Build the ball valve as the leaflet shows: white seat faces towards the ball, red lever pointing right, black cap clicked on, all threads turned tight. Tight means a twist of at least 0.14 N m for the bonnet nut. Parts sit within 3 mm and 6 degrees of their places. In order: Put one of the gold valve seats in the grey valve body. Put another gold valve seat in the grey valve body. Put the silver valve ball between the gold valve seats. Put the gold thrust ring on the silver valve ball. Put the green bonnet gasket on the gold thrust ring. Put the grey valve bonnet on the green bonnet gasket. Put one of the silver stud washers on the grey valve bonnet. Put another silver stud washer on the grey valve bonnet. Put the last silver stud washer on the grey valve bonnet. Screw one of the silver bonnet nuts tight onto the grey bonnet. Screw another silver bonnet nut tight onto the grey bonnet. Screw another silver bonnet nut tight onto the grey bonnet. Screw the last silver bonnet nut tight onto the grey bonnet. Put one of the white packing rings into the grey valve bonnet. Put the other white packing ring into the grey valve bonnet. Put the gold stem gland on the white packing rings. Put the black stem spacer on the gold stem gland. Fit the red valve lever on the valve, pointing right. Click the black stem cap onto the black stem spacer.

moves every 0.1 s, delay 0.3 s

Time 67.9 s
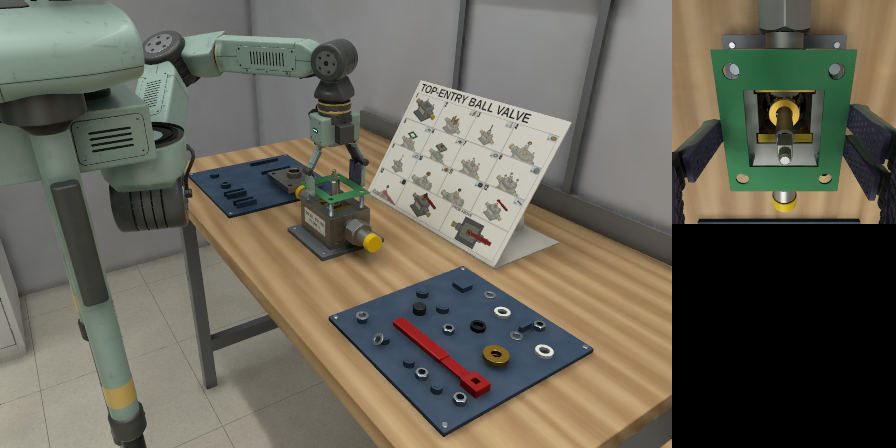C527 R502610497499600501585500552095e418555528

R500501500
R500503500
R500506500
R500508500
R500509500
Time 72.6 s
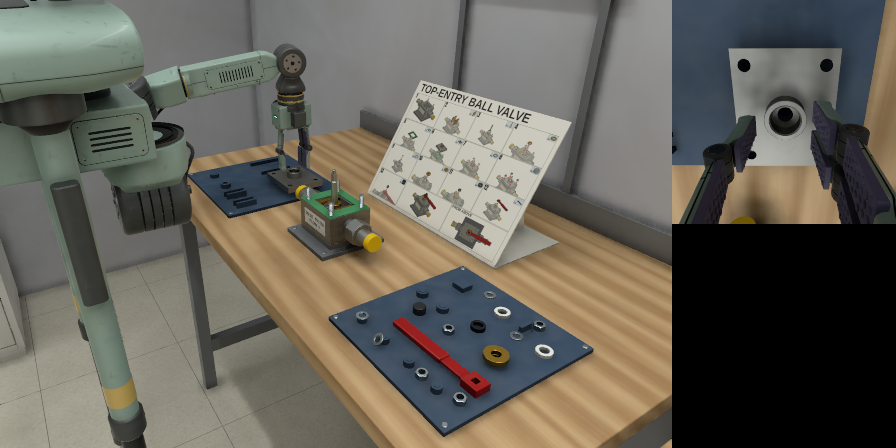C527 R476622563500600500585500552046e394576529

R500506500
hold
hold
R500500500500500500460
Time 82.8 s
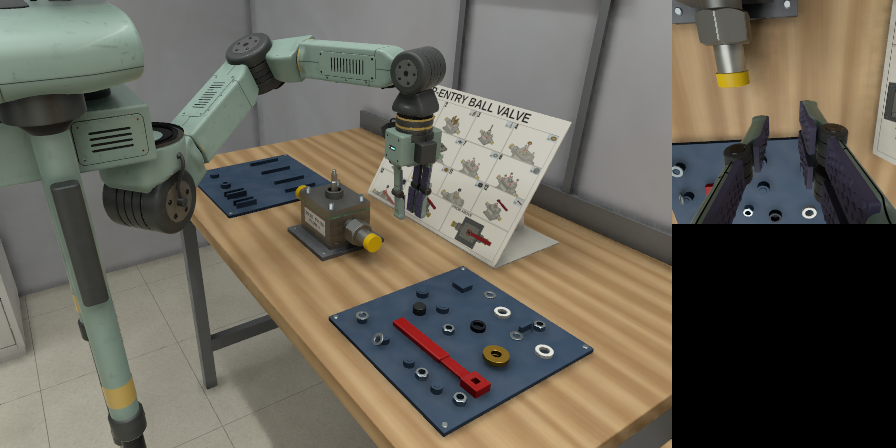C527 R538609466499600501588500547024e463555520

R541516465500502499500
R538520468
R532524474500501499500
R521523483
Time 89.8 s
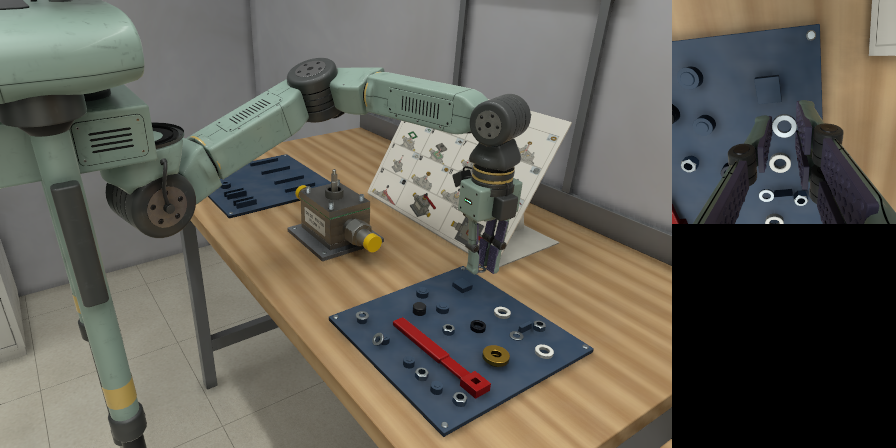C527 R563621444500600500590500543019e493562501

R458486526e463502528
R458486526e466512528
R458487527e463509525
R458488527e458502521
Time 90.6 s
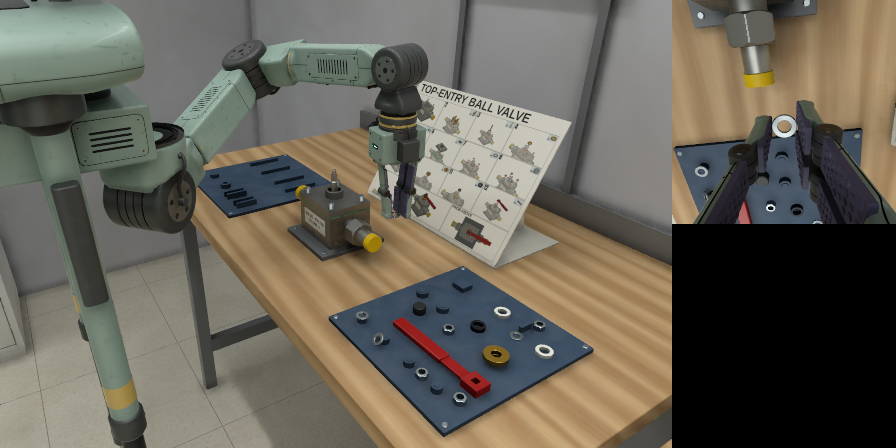C527 R527606466501600500590499543019e458558524

R463499523e457510509
R474504517e470510506
R484508510e482509504
R492510505
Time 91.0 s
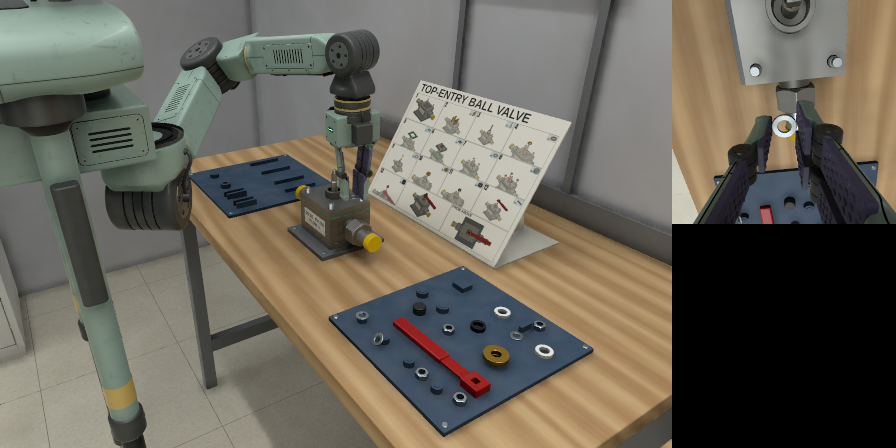C527 R509603478501600500590499543019e436559530

R498509502
R500506500
hold
hold
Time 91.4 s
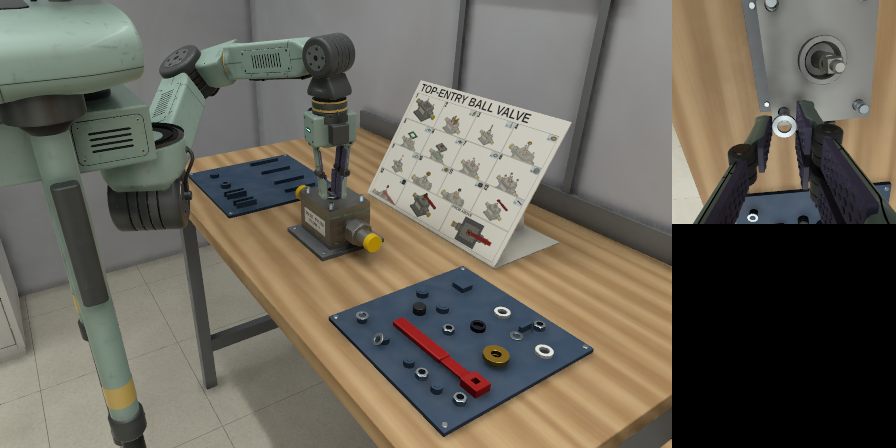C527 R500606483501600500590500543019e426563532

hold
R500501500
R501503501
R501505501
R500506500
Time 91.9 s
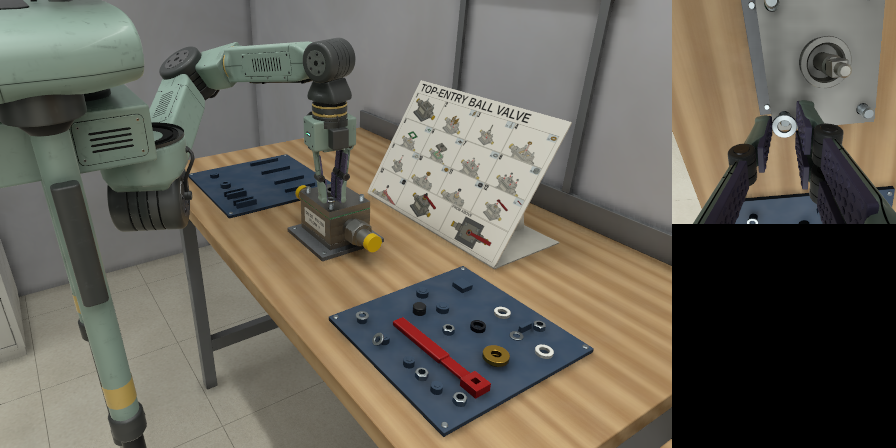C527 R500608483500600500590500543019e426563532

R500506500
R500505500
R500505500
R500504500
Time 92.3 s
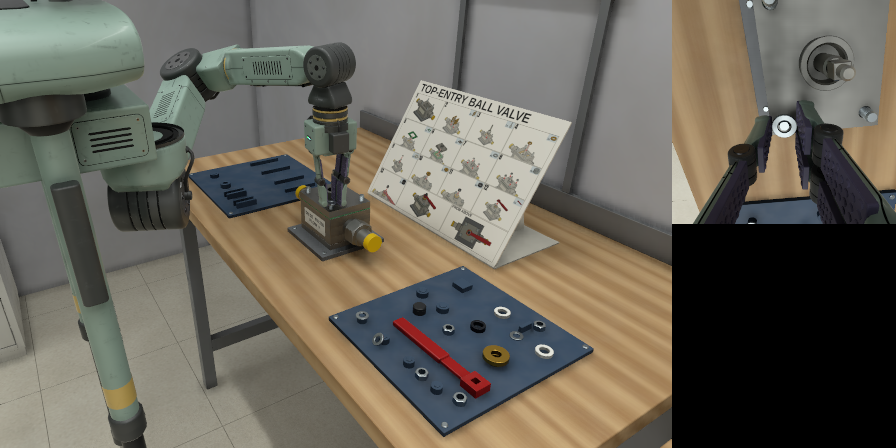C527 R501610483500600500590500543019e426564532

R500502500
R500501500
hold
hold
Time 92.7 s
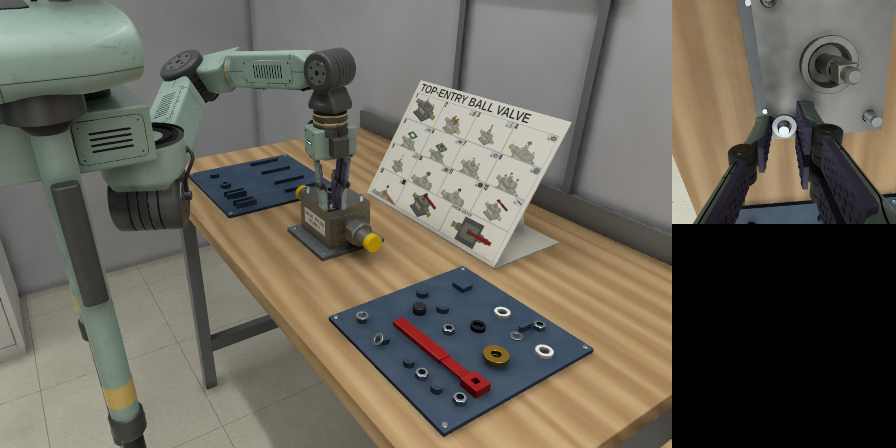C527 R501612483500600500590500543019e426565533

R500500500500500500505
hold
hold
hold
hold
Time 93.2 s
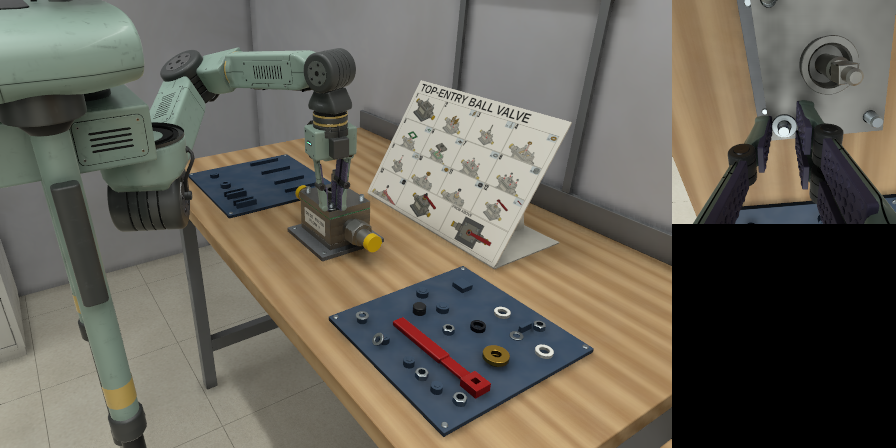C527 R501612483500600500590500543021e426565533

hold
R500493500
R500487499500501500505
R501485493500503500500
R503486485500505500500
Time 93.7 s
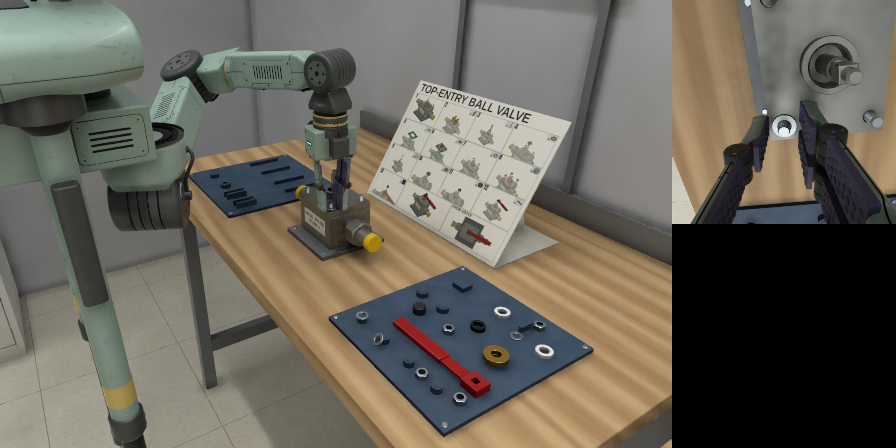C527 R501612483500600500590500543024e426565533

R506491471500509500500e526493496
R509497458500512500500
R510502448500515500500
R511506444500516500500
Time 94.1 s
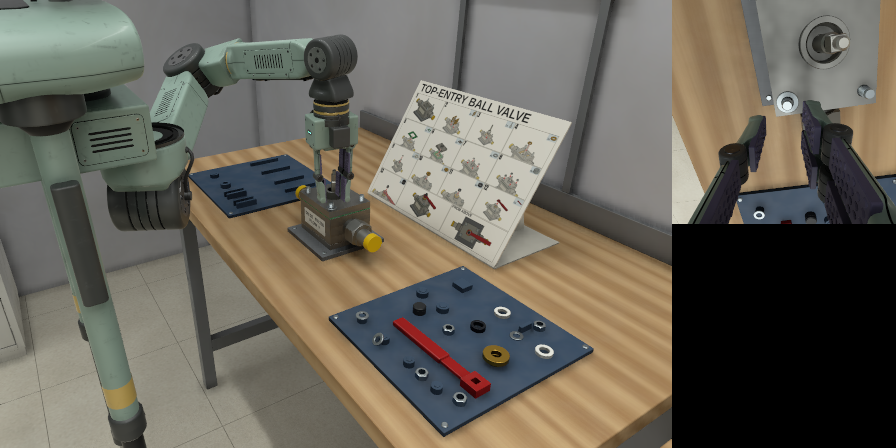C527 R502605478500600500593500538029e429561531

R511509445500516500500e552492482
R511512445500516500500e554495479
R511515445499515500500e553497475
R511517447499515500500e558513475
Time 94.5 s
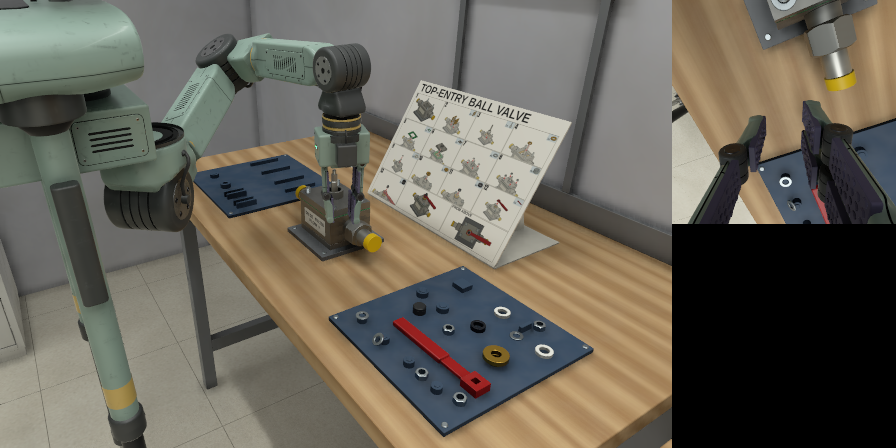C527 R506607456500600501599500516029e447556527

R510521452499514500500e554520476
R508524460499511499500e541515477
R505524473499508499500e526510483
R503522486499505500500
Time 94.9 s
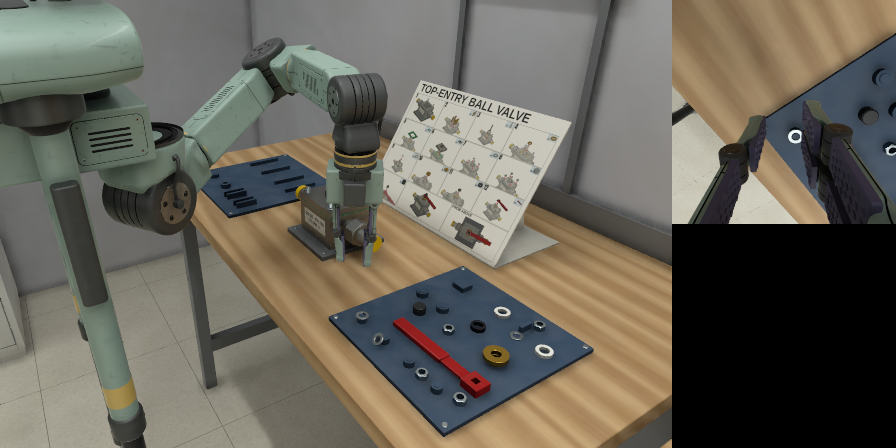C527 R511613432499600501600501493029e472556516

R501519496
R500515499
R500509500500500499500
hold
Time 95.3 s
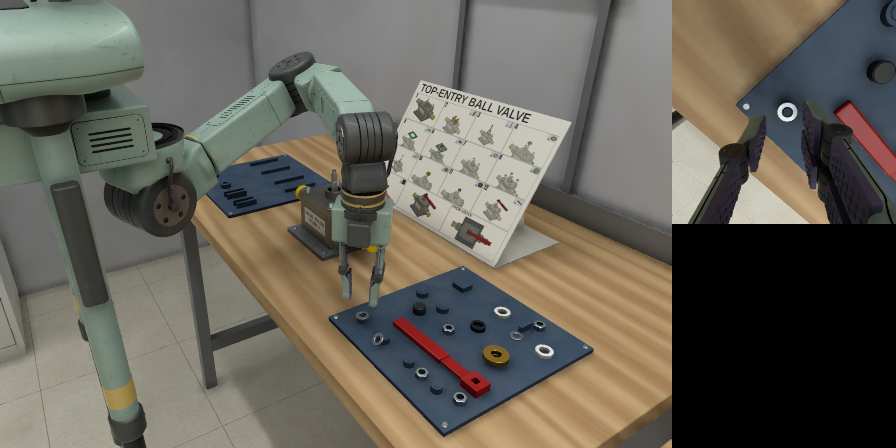C527 R513623422499600500598501482029e485561508

hold
hold
hold
R501505500
R502509500
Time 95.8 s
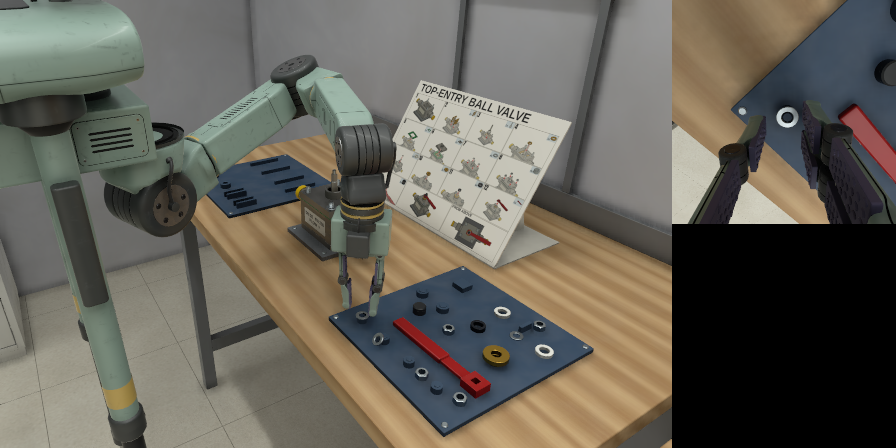C527 R513627422500600500598500482029e486563508

R501510500
R500508500
R500506500
R500504500
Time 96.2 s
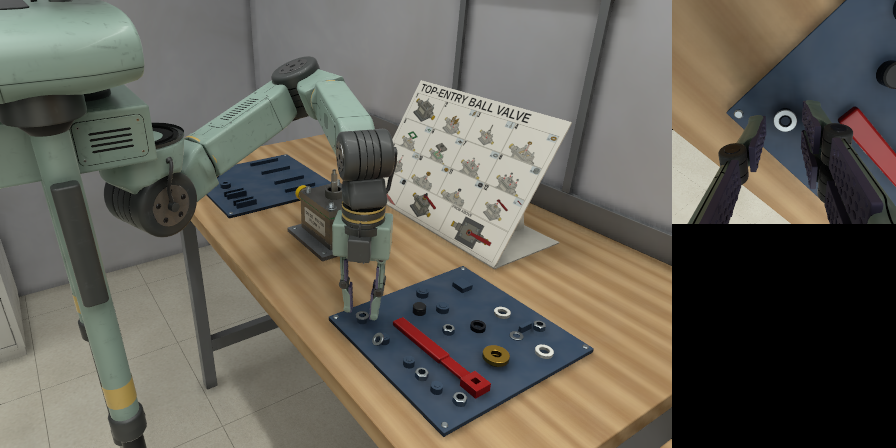C527 R513629422500600500598500482029e486563508

R500502500
hold
R500500500500500500488
hold
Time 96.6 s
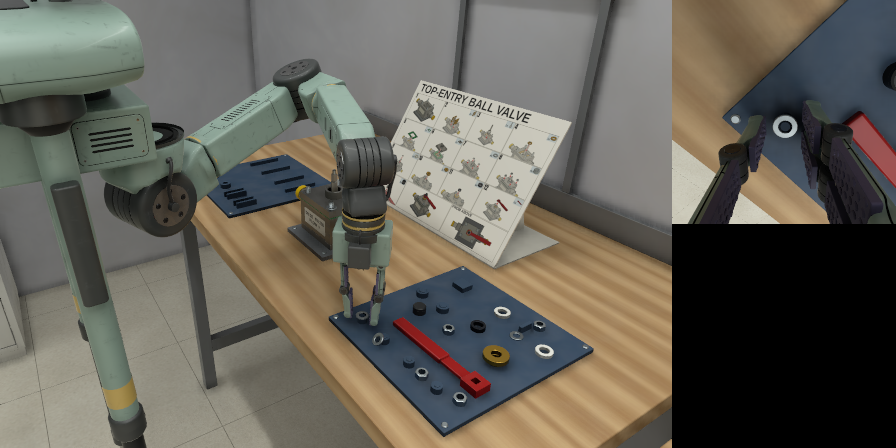C527 R513631422500600500598500482029e487564508

hold
hold
hold
hold
hold
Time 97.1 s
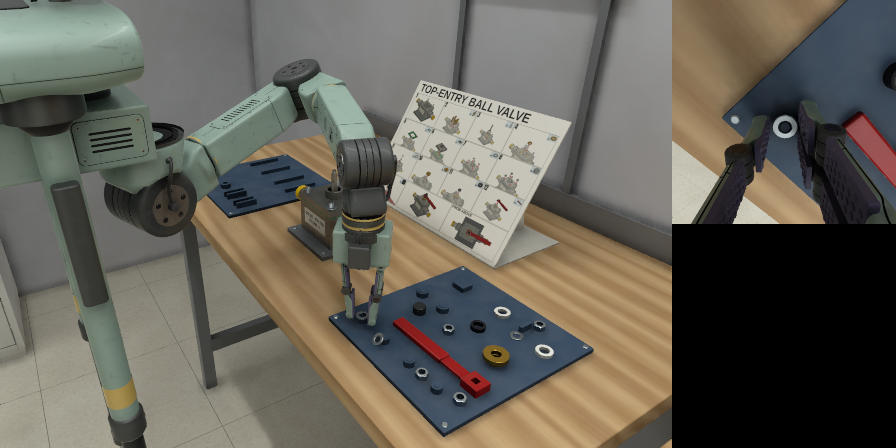C527 R513631422500600500598500482020e487565508

hold
R500491501
R500482504
R499474513
R497469525e477496518
R496468538
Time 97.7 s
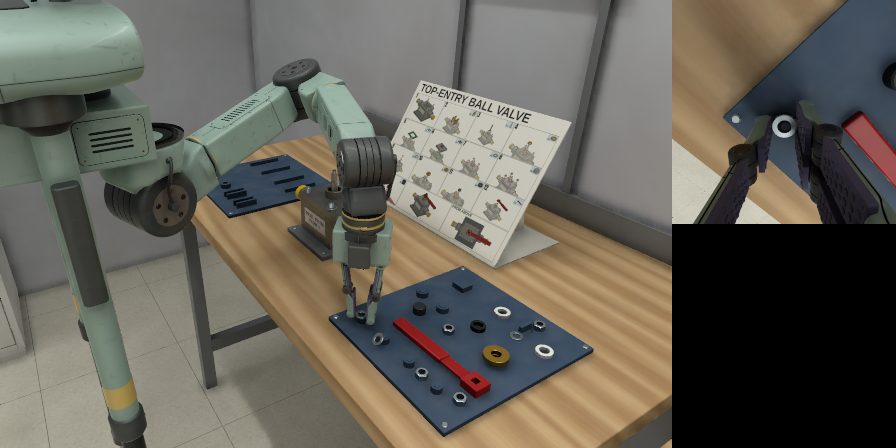C527 R513630422500600500598500482019e486564508

R496469548
R495471554
R494474556e456508526
R494475558e457511523
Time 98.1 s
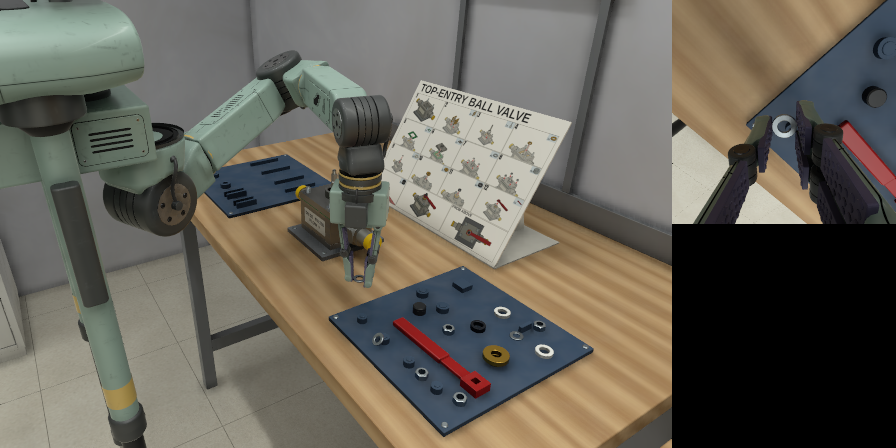C527 R512617433501600500598499482019e476562516

R494476558e453501517
R494478557e452493511
R494478559e454494508
R495480560e456490503
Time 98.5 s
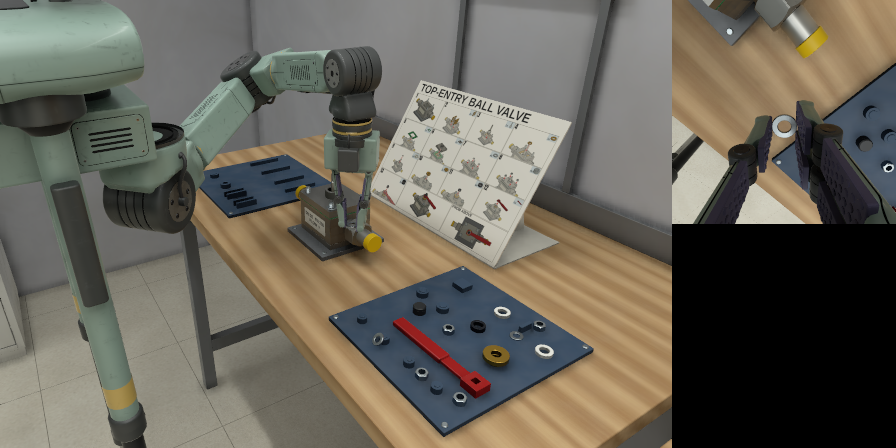C527 R510605457501600500598499482019e457565527

R495482559e461491501
R494486558e463489498
R494493554e471495498
R495505547e480507502
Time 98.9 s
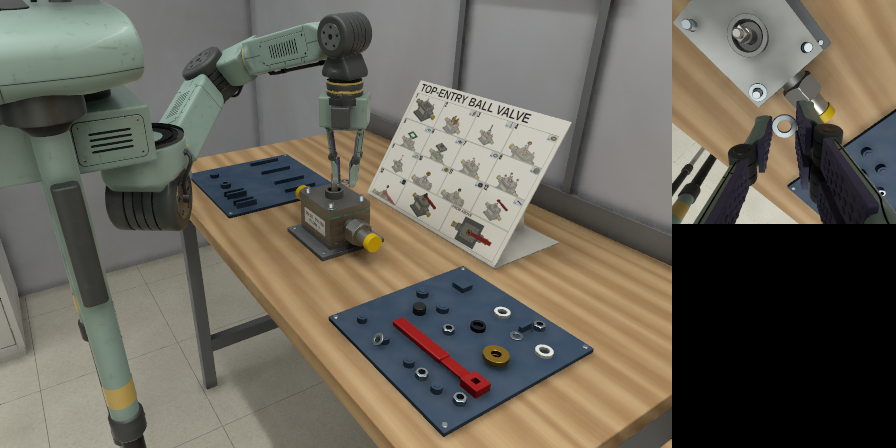C527 R507596482501600499598499482019e436562531

R497517536e483505501
R499526522e485500499
R499529512e489505501
R500528506e495510503
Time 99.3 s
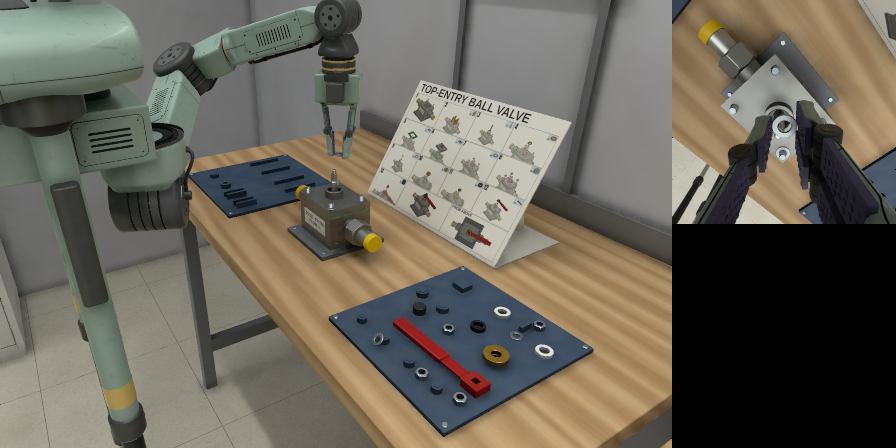C527 R504593505500600499598500482019e423562531

R500523502
R500513500
hold
R500500500
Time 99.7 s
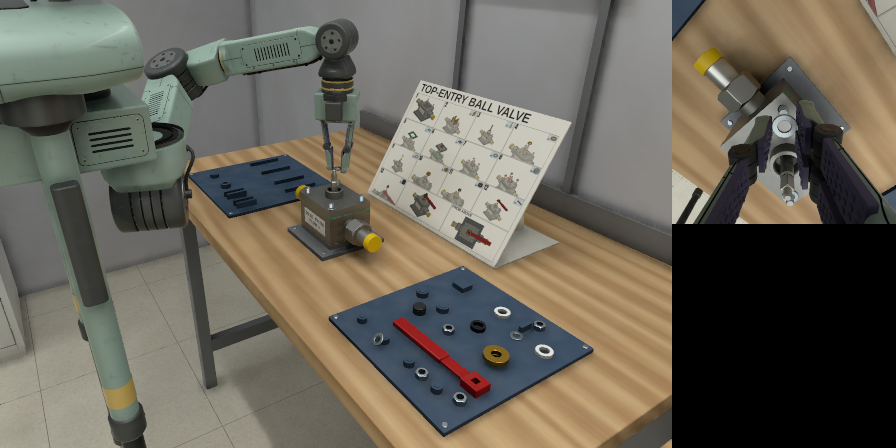C527 R504604512500600500598500482019e418564532

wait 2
R500502499
R501503499
R501506500
R500508500
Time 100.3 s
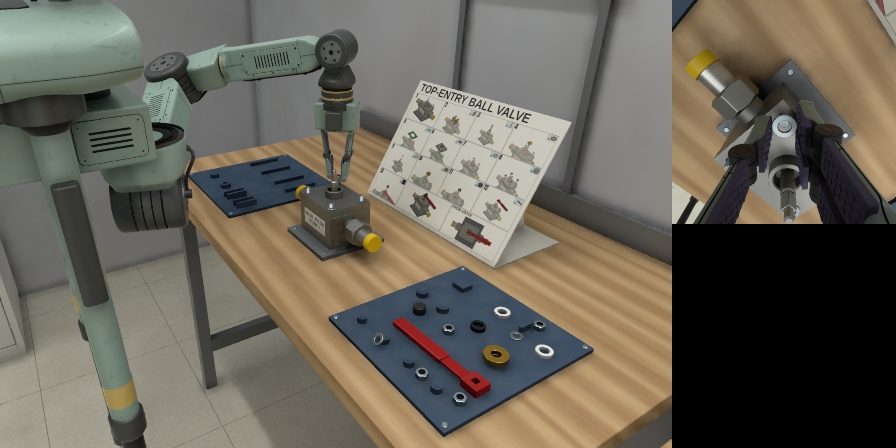C527 R504608512500600500598500482019e418565532

R500508500
R500507500
R500503500
R500501500
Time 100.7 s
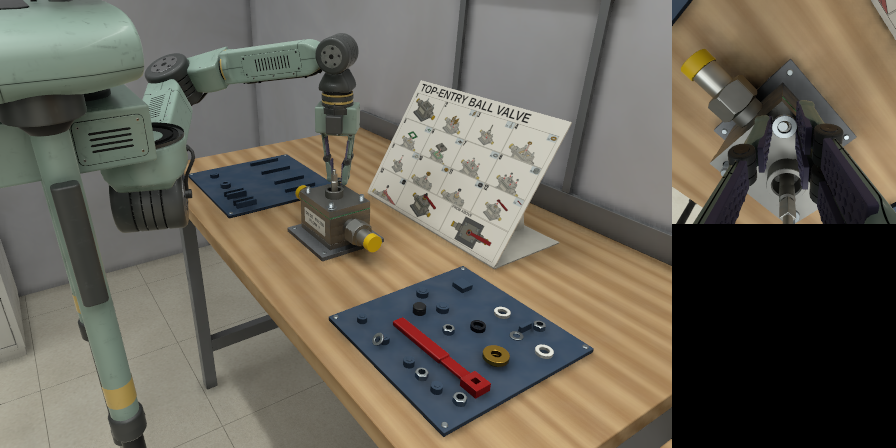C527 R504610512500600500598500482019e418566533

hold
hold
R500500500500500500505
hold
hold
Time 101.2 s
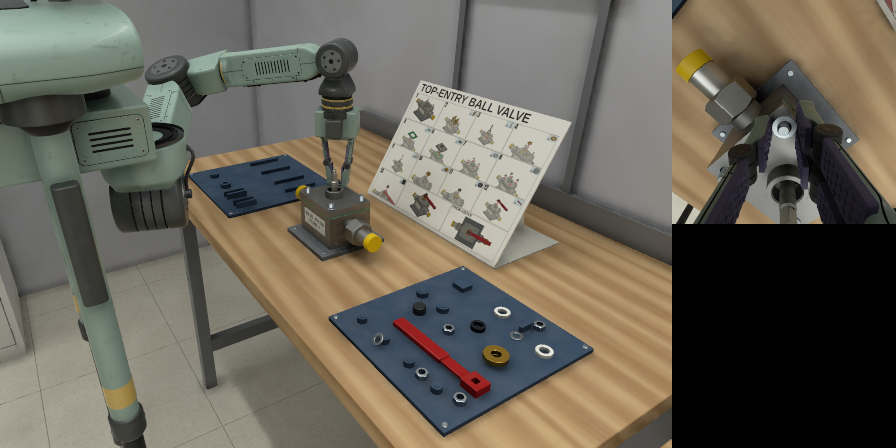C527 R504612512500600500598500482019e418567533

hold
hold
hold
R501493500
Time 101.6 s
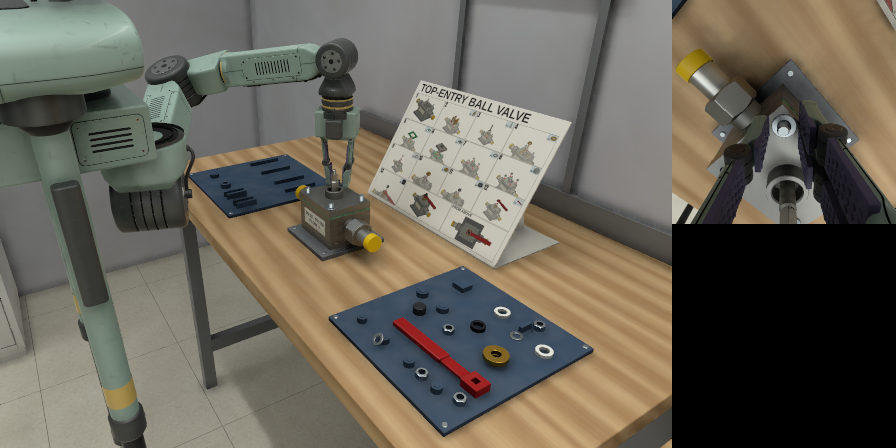C527 R504612512500600500598500482024e418567533

R502486499500501500500
R507485494500502500500
R514487488500504500500
R527491477500506500500
R537495466500508500500
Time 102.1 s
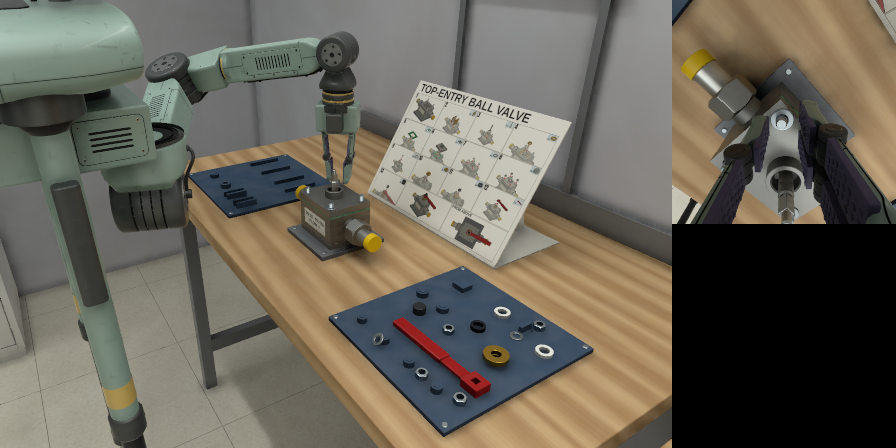C527 R505608511500600500598500481024e418566532

R542499459500509500500
R542502456500509500500
R539504454500508500500e553498488
R536505452500508499500e551500485
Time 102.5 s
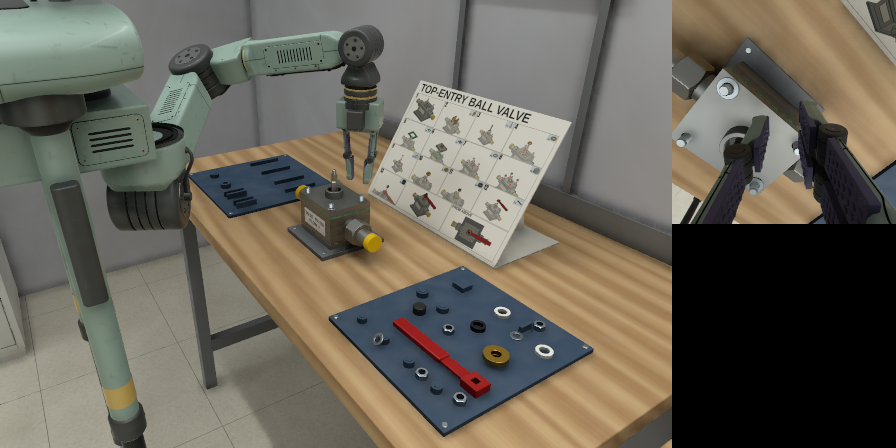C527 R517605500500600500596500471024e431562531

R536506449500509499500e551499481
R534506449500509499500e549499478
R531506449499508500500
R530507449499508500500
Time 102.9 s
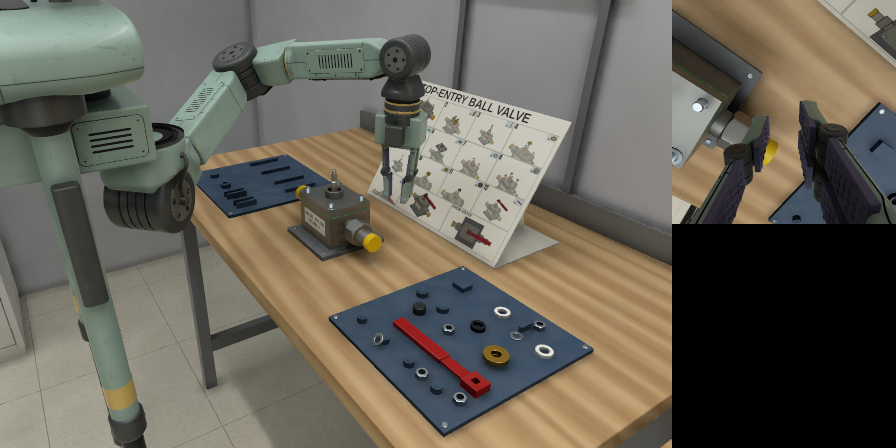C527 R534607479500600500591501459024e455560526

R530508448500508499500
R529509447500508499500
R528509448500508499500
R529510448499508499500
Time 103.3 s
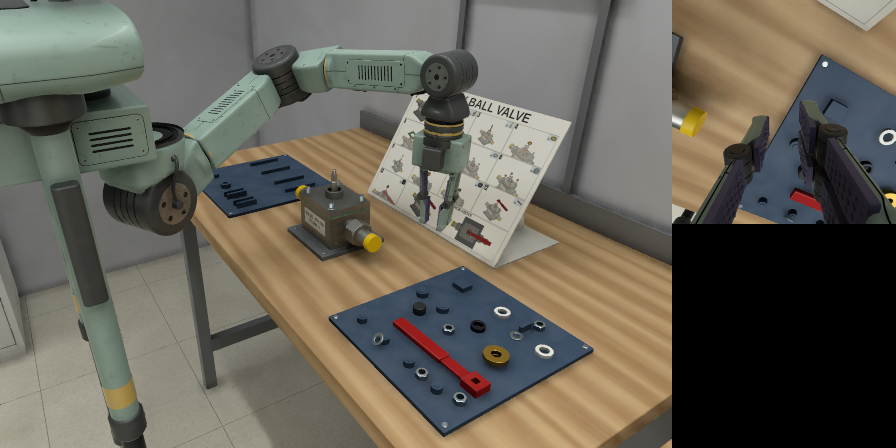C527 R548609457499600500585501448024e477559515

R528511448499508499500
R528514448500509499500
R526517453500509499500
R522521460500507499500
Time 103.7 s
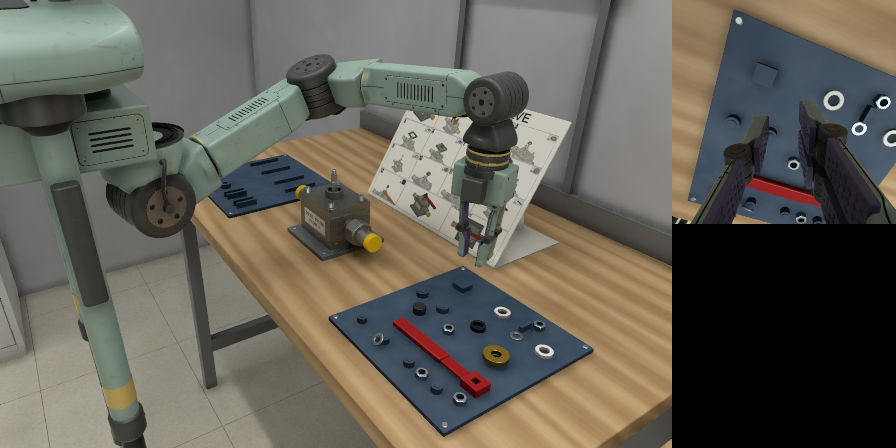C527 R561613434499600500578501438024e494561498

R515523473499505499500
R508521487499504499500
R503518497
R501514500
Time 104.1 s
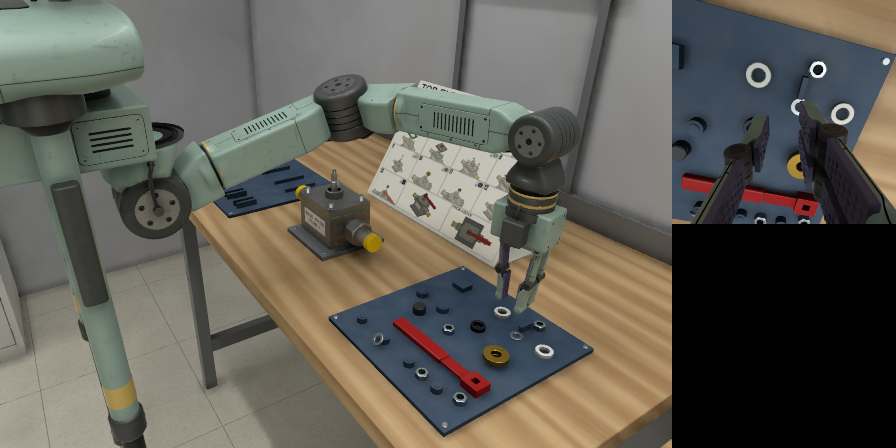C527 R571621414499600501570501429024e507566479

R500508501
R500503501
hold
hold
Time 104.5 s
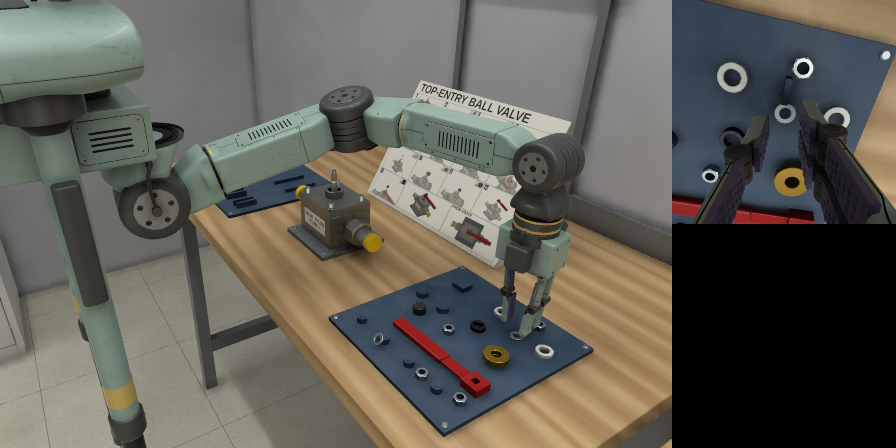C527 R572628412500600500568500427024e509570477

R501504501
R501509501
R501511501e502508501
R500509500e502508501
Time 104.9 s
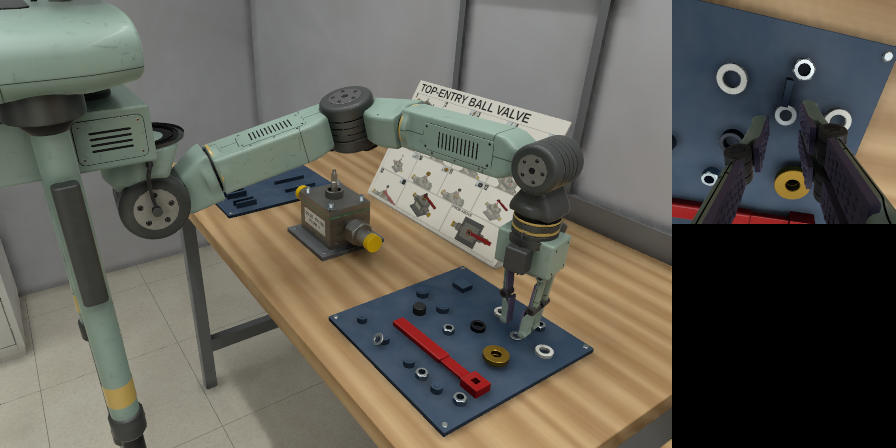C527 R572629412500600500569500427024e509570477

R500506500
R500504500
hold
R500501500
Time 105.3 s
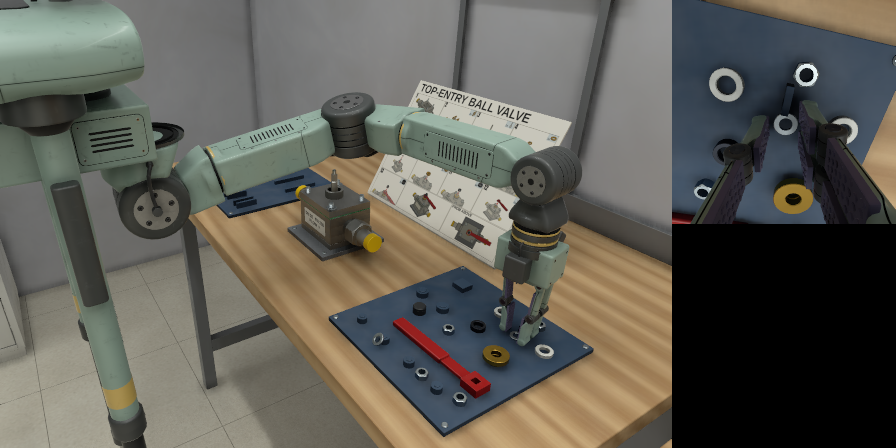C527 R573633413500600500568500427024e510573478

hold
hold
hold
R500501500
hold
hold
hold
R500500500500500500495
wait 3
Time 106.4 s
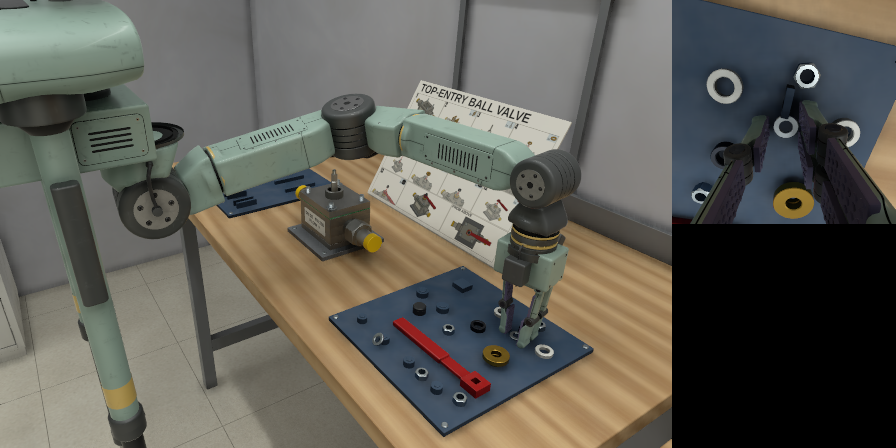C527 R573634413500600500569500427024e510574478

hold
R500504500
R500507500
R500507500
hold
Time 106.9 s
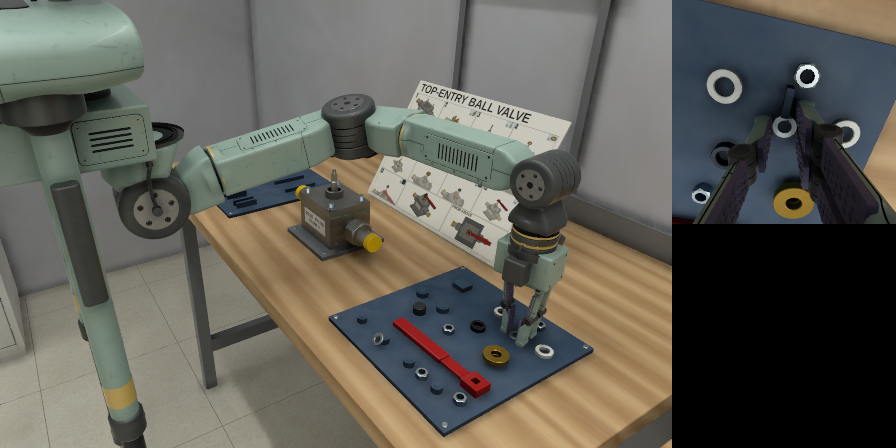C527 R573634413500600500569500427020e510574478

hold
R500503500
R500498500
R500495500
R500493500
R500495500
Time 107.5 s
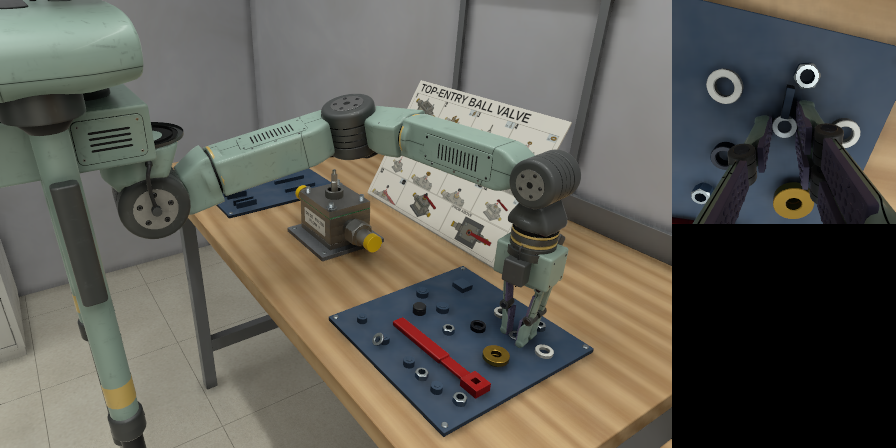C527 R573634413500600500569500427020e510574478

hold
hold
R499493501
R498486503
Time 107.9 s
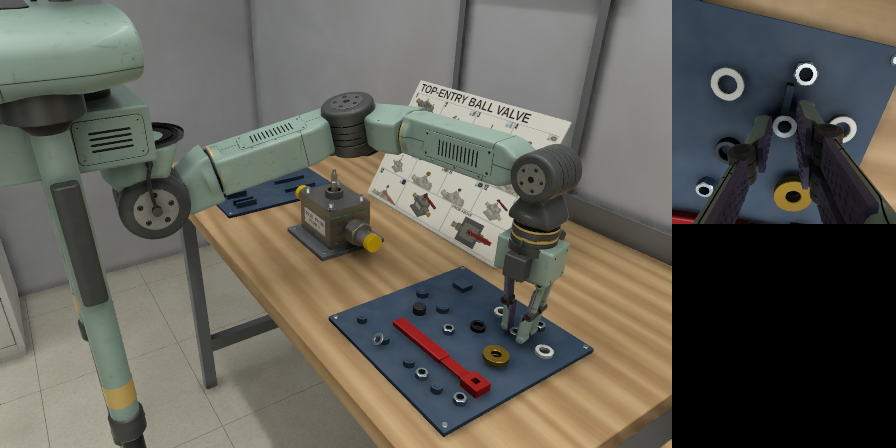C527 R573632413500600500569500427020e510573478

R494480508
R489478515
R481476527
R475477536
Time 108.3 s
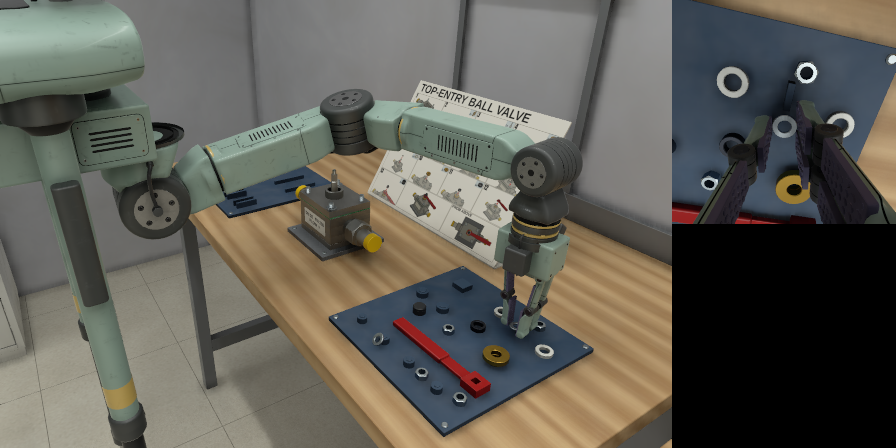C527 R572629413500600500569500427020e509571478

R472480540
R471483541
R471486541
R470487543
